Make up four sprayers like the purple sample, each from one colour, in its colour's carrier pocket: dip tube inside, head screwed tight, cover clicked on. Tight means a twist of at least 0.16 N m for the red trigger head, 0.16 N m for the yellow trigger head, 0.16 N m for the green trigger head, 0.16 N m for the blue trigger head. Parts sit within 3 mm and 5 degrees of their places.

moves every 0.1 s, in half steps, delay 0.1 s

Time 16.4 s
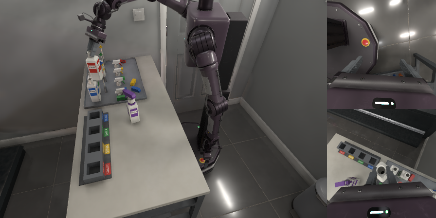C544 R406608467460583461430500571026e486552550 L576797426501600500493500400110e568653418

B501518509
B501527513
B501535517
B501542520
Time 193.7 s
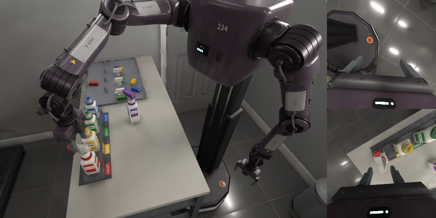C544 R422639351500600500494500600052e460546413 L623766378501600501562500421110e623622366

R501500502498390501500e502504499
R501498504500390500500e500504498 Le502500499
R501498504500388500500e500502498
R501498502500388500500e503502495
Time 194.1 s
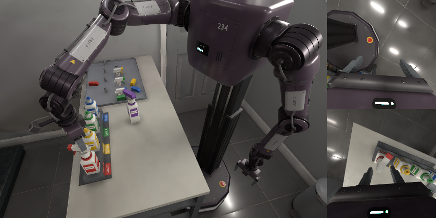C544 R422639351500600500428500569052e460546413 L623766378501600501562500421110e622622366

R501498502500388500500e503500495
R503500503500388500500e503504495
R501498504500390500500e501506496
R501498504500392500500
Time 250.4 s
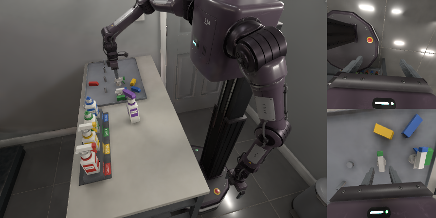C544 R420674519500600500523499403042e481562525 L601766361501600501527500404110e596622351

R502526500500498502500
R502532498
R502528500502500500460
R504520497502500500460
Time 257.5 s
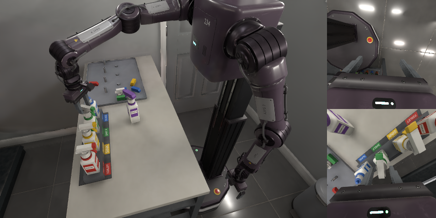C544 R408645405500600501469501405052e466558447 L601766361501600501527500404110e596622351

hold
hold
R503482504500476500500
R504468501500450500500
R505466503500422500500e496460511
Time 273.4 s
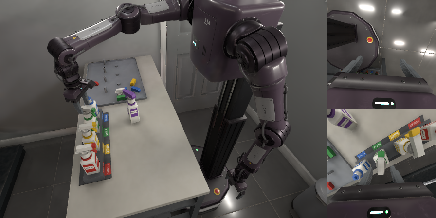C544 R407642405499600501496501400052e466555449 L601766361501600501527500404110e596622351

R505486505500390500500e499474504 Le500500498
R503496504500388500500e500482498
R502500502502390500500 Le505500495
R502500502500390500500e507482495
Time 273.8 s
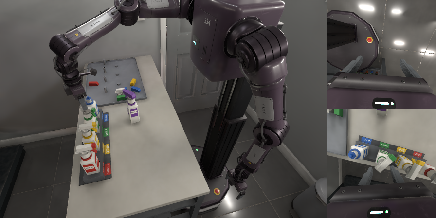C544 R408639405499600500572501430052e465550450 L601766361501600501527501404110e594622353

R505500503502388498500 Le512502486
R503494504500388500500e504494497
R505500503500388500500e500510500
R501496504500390500500e501506496
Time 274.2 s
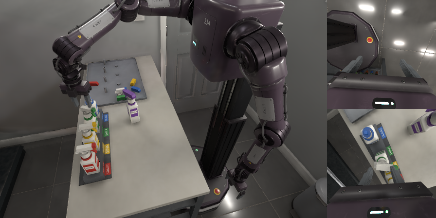C544 R408640405500600501600500499052e466547450 L601766361501600501527500404110e596622351

R503500504500390500500
R503500504500388500500e502506498
R503498504502388500500
R503498504502388500500e501504494
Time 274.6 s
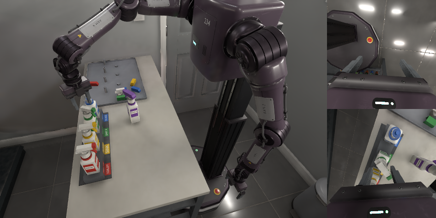C544 R408640405499600501558500582052e465547450 L601766361501600501527500404110e595622351

R502496502500388500500e503506495
R503500504500390498500
R503500504500390500500e502502498
R503498504500388500500e498506500
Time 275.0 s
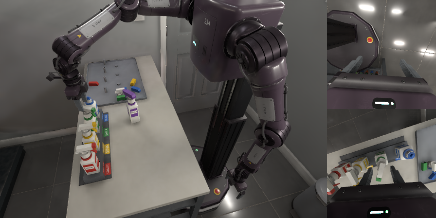C544 R408640405499600501476499597052e465547450 L601766361501600501527500404110e596622351

R503498504500388500500e502506498
R503498504500388500500e503504495
R503498504502388500500e503504493 Le500500498
R503500504502388500500e505504491
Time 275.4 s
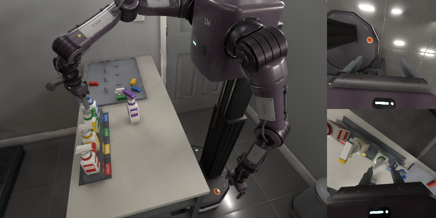C544 R408639405499600501410499544052e465547450 L601766361501600501527500404110e595622352

R504500501500388498500e503506493
R502498502500390498500
R503502504500398500500e503496495
R503508504500410500500
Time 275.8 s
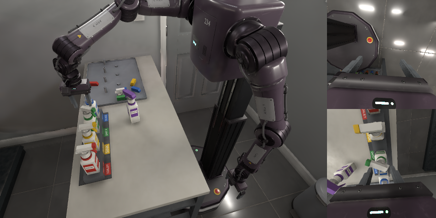C544 R408640405500600501404500471052e466547450 L601766361501600501527500404110e596622351

R503520504500426500500
R503526504500442500460
R503524504500462500460
R502516502500478500460
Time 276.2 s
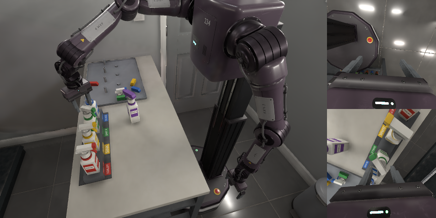C544 R408644405499600501436500423052e466546449 L601766361501600501527500404110e595622351

hold
R503498504500498500460
hold
R501498504
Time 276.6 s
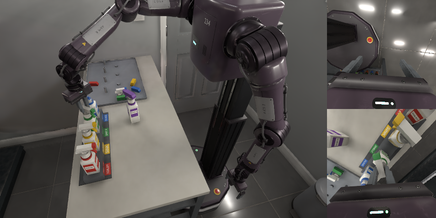C544 R408646405500600501445501417016e466547448 L601766361501600501527500404110e595622351

hold
hold
hold
R502498502500522500500
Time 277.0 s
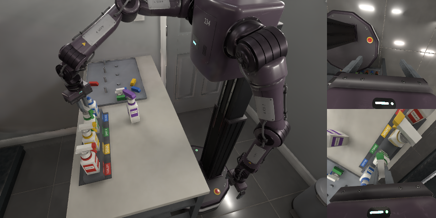C544 R408646405499600501445500417016e466547448 L601766361501600501527500404110e595622351

R502498502498546500500
R503498504498566500500
R503498504498582502500
R502500502500594502500
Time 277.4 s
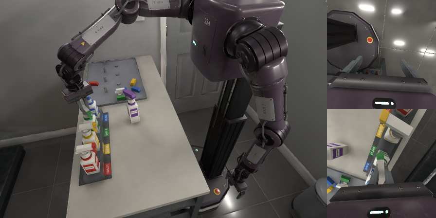C544 R408646405500600501417500445016e466550449 L601766361501600501527500404110e595622351

R500500502498598502500
R500498502498602502500
R500498502498602502500
R500498500498602502500
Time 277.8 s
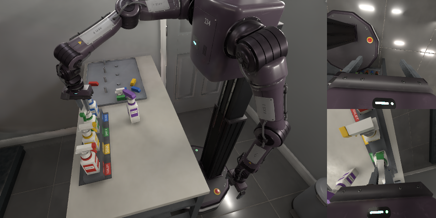C544 R408646406500600501400500509016e466554448 L601766361501600501527500404110e595622351

R500498502498602502500
R500500502498602502500e500510498
R498500502498602502500
R498498502501602504500e501500496
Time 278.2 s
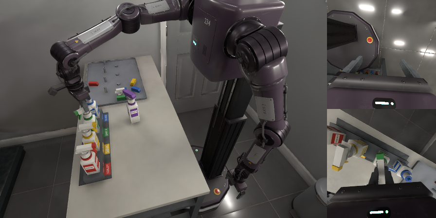C544 R408646405501600501436500577016e466558447 L601766361501600501527500404110e595622351

R498498502501602504500
R498498502501602504500e500500500
R498498502501604504500 Le500500498
R499498504501604504500e500496502
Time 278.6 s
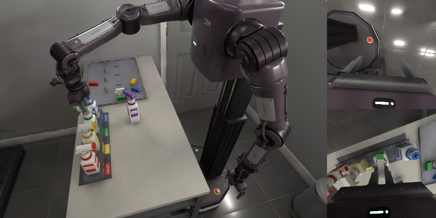C544 R408646405501600501510499600016e466558447 L601766361501600501527500404110e596622351

R499500504501604504500
R499500504501602504500e500502500
R499500504501602504500
R501498506501604504500e498498502
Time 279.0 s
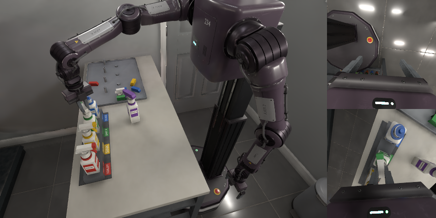C544 R408647405500600500584500555016e466559447 L601766361501600501527500404110e596622351

R501498506502604502500e502496498 Le498500500
R501500506502602502500e505500491
R503500504502602502500
R503498506502602502500e505502493
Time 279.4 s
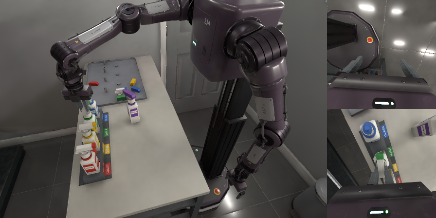C544 R408647405500600500599500488016e466558447 L601766361501600501527500404110e596622351

R503500506500602502500
R503498506500594502500e502500500
R503498506500584500500e503498493
R503498506500570502500
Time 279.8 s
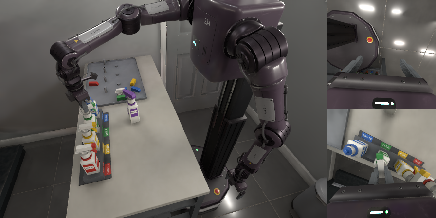C544 R408647405500600500563500423016e466559448 L601766361501600501527500404110e596622351

R503498504502558502500e505502491
R503498504502544502500
R503498504500530502500
R501498506500516500500
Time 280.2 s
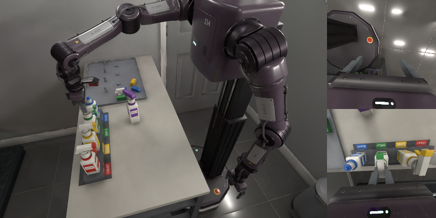C544 R408647405500600501524501403016e466558447 L601766361501600501527500404110e596622351

hold
hold
R503498504500506502520
hold
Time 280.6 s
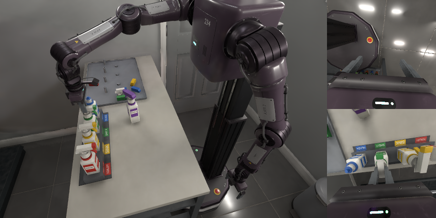C544 R408647405500600500519500402016e466559448 L601766361501600501527500404110e596622351

hold
hold
hold
hold
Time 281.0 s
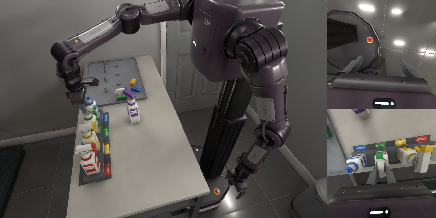C544 R408647405499600500518501402031e466558448 L601766361501600501527500404110e596622351

hold
hold
hold
R503474504
R503452506e496462513
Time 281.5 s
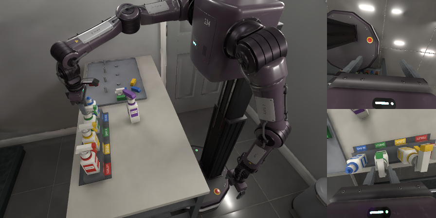C544 R408646405499600501517501401036e466557448 L601766361501600501527500404110e596622351

R507448519
R512458539500500500506
R515482564498498498500e481470584
R520510586
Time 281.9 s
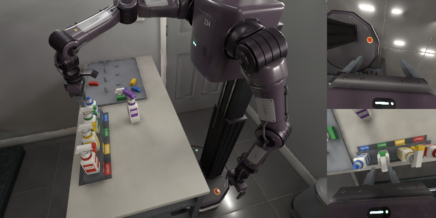C544 R409637409499600501517501401036e463550457 L601766361501600501527500404110e596622351

R525530601500498500500
R526540607500498500500
R526544609500498498500
R526546609500496500500
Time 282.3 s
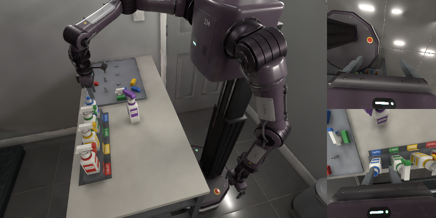C544 R414642430499600500519500402042e462549481 L601766361501600501527500404110e596622351

R528546609500496500500e520512586
R528544607500496500500e525510579
R526544607e528510574
R526546609500498498500
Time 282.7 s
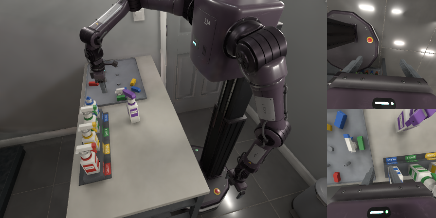C544 R419653454499600500522500402042e466552502 L601766361501600501527500404110e596622351

R526546607500498498500
R527546601500498500500
R523548590
R518546570500498500500
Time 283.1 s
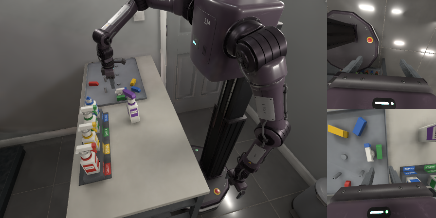C544 R425664478500600500523500403042e474555517 L601766361501600501527500404110e596622351

R511542541
R507536519e495510495
R505520503
R502504500502500502500
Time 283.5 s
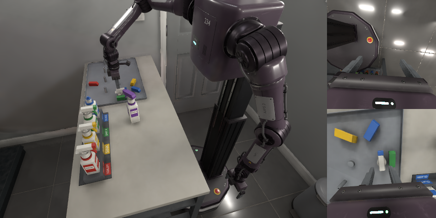C544 R428674488501600499524499403042e477558521 L601766361501600500527500404110e596622351

hold
hold
hold
hold
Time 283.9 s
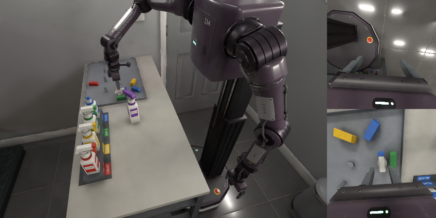C544 R428674488500600500524500403042e477558520 L601766361501600501527500404110e596622351

R499496496
hold
R501498496
hold
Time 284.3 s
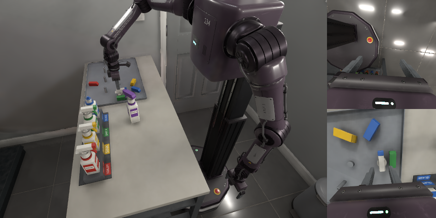C544 R428674488500600500524500403042e476558520 L601766361501600501527500404110e596622351

hold
hold
R504512499
R504528499
R504532499498500500500
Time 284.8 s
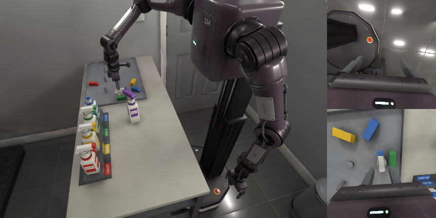C544 R428675488500600500524500403042e476559520 L601766361501600501527500404110e596622351

R502530500498500500460
R502520500500500500460
R502510498500500500460
hold
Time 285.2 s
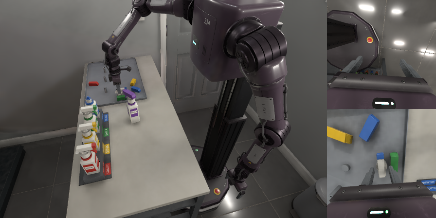C544 R428682488500600500524500403042e475563518 L601766361501600501527500404110e596622351

R504500499
R502498502500500502472
hold
hold
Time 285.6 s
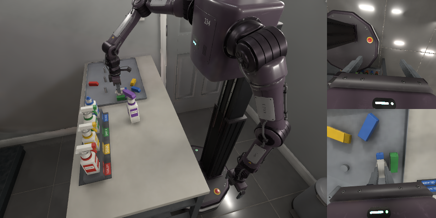C544 R428683488500600500524500403016e475563518 L601766361501600501527500404110e596622351

hold
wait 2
R502474500
R502444498
R495416485
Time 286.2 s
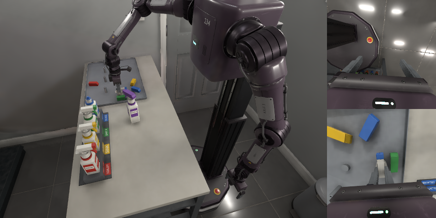C544 R428679488499600500524500403016e477560520 L601766361501600501527500404110e596622351

R489400469e501454504
R480396455502498500500
R476398439
R473400432
